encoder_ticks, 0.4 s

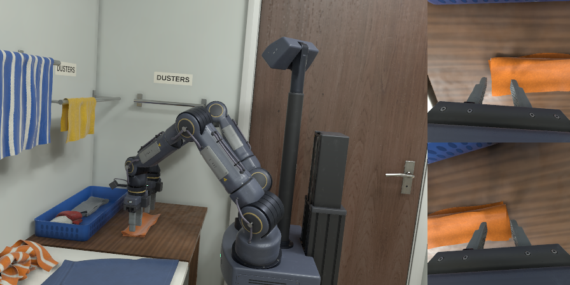R joints 3 36 6 95 -27 53 26, 498 -206 38, 0 5 -100, -12 -99 -5, 46. L joints -28 49 -5 85 -15 54 26, 497 7 39, 0 -5 -100, -13 -99 5, 46. Torso joints 420. Base. Camera 131 1373 552, 8 -99 -13, -99 -9 8
2084,2457,2121,3124,1744,2653,2343,46,1732,2606,1989,3019,1881,2662,2349,46,420,0,0,2048

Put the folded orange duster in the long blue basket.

2106,2463,2142,3118,1740,2657,2259,46,1723,2611,1970,3018,1898,2654,2412,46,420,0,0,2048
